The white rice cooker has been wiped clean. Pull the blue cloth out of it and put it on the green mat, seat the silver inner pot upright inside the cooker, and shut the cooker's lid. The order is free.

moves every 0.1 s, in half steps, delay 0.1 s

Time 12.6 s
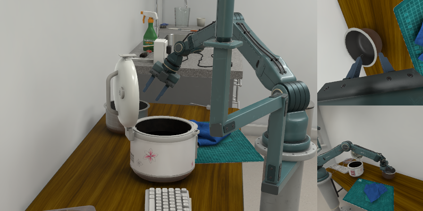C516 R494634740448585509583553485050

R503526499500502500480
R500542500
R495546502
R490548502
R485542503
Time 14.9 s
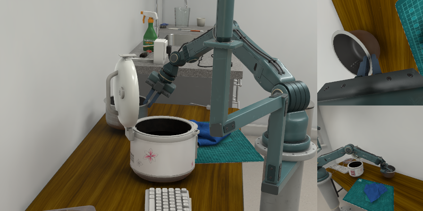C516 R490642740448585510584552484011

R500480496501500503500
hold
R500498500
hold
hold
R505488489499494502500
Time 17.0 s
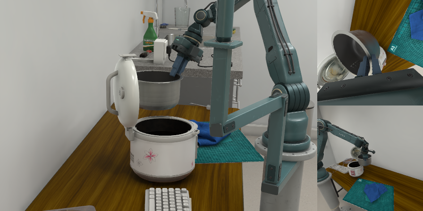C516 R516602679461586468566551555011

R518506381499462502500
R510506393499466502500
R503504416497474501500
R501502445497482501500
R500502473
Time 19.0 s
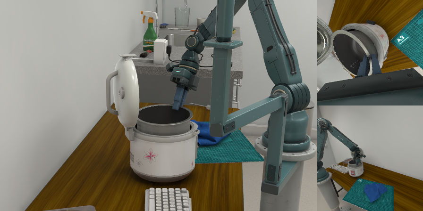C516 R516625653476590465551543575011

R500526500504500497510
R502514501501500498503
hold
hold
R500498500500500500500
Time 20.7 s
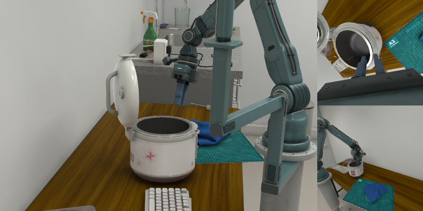C516 R517616658484595473536531588043

R453428499517466497500
R448428496517466497500
R445428497519466498500
R446430495522466496500
R445430497523466494500
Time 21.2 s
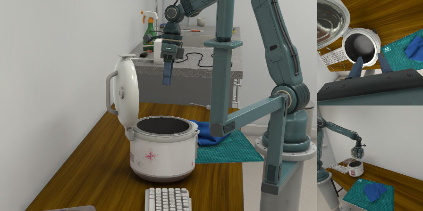C516 R505598657493599485509515598044

R445430497523466494500
R444430496520466497500
R443432493516466499500
R437438491513466500500
R433444486510468503500
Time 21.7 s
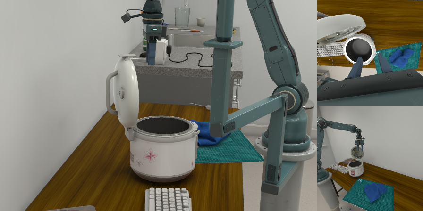C516 R491581656497600500480500598044

R420450477507478508500
R407456471508490515500
R395466460506498519500
R398478450505500521500
R419500430500500509500
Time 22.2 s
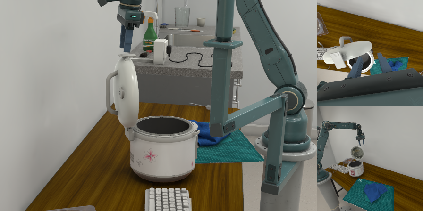C516 R469571648486599505471491595044

R451518412496500498500
R479532404494500490500
R498536411495500488500
R506530431495500488500
R508520454496500491500
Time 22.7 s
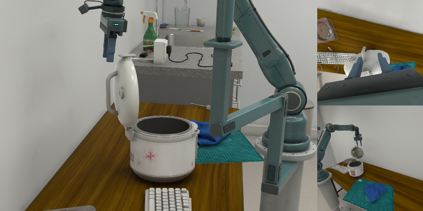C516 R463577627492600502471496596044

R505510478
R502506487
hold
hold
hold
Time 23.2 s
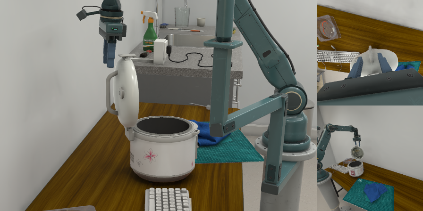C516 R463579624494600501471497596044

R501512503499500497500
R502528501499500493500
R502548501500500491500
R503556499500500491490
R502552501
R500540500499500497479
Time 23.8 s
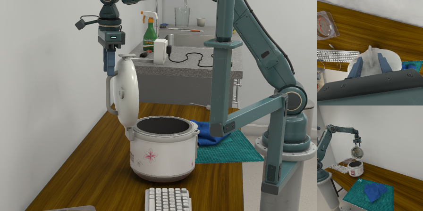C516 R464588624500600500471499596044

R500524500
R500512500500500500470
R500504500
R500504500
hold
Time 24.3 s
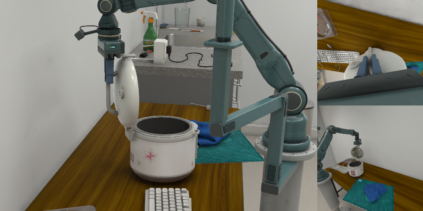C516 R464592624500600500471500596013

hold
R513500505
R529494508
R556488517
R578488524
R593494529
R599502530
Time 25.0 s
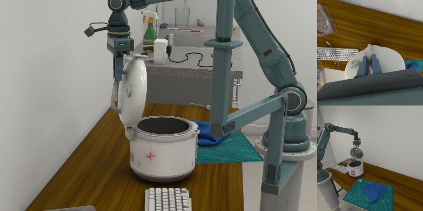C516 R474590627499600500471500596013

R597514529
R597524529
R593536529
R587544527
R579556525
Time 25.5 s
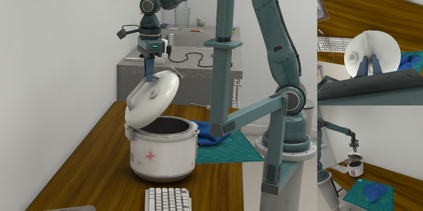C516 R498595634499600500471500596013

R574562522
R562564518
R548558516
R533548510
R523536507
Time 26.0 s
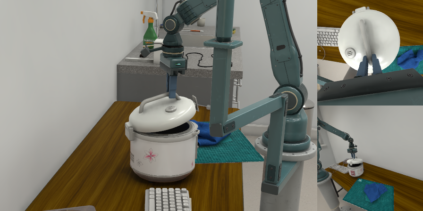C516 R513609639499600500471500596013

R514526503
R510518503
R507516504
R507514504
hold
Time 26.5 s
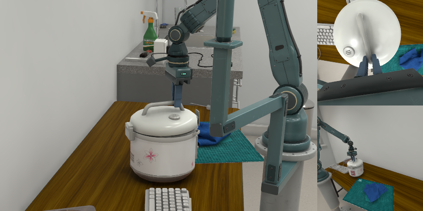C516 R516615640500600500471500596013

R502504501
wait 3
R500500500500500500531
R500498500
hold
R500494500
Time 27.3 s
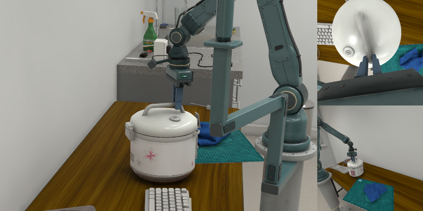C516 R516616640499600500471500596016

R500482500
R502466501
R505440503
R512420504
R520408506
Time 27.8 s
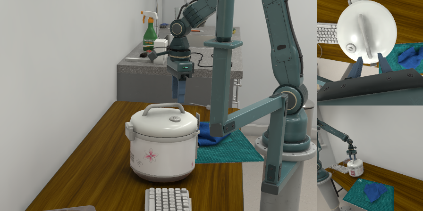C516 R517605640499600500471500596044

R526412506
R525430508
R519452507
R510476503
hold
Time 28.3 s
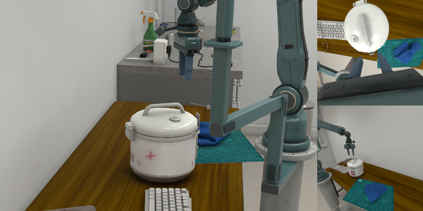C516 R522590642499600500471500596044

hold
R500500500
hold
hold
hold
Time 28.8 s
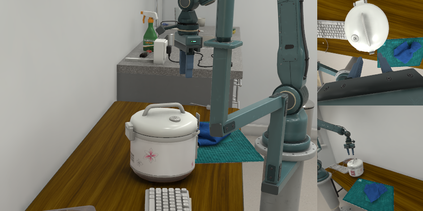C516 R522590642500600500471500596044

hold
hold
hold
hold
hold
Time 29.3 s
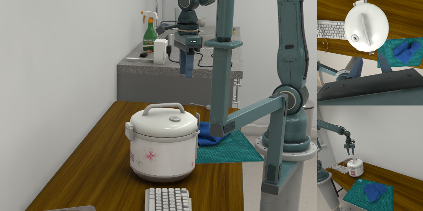C516 R522590642500600500471500596044

done
